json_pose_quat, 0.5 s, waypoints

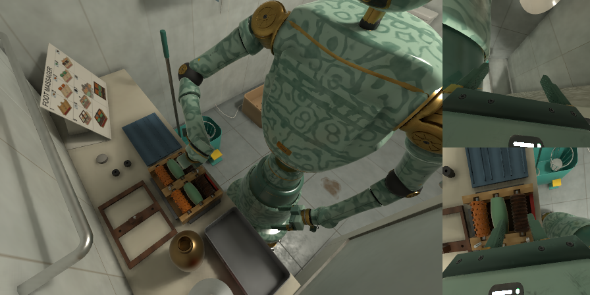R 380 -254 852, 1 -43 -90, -100 -1 -1, 47. L 175 135 635, 46 -62 -64, 89 29 36, 110. Base. Camera 602 141 1606, -41 -39 -83, -75 66 6
{"right": {"position": [0.380, -0.254, 0.852], "rotation": [0.153, 0.693, -0.687, 0.158], "gripper": 0.047}, "left": {"position": [0.175, 0.135, 0.635], "rotation": [0.412, 0.590, 0.688, -0.094], "gripper": 0.110}, "base": [0.000, 0.000, 0.000]}

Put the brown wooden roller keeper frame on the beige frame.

{"right": {"position": [0.428, -0.231, 0.867], "rotation": [0.132, 0.797, -0.551, 0.210], "gripper": 0.040}}
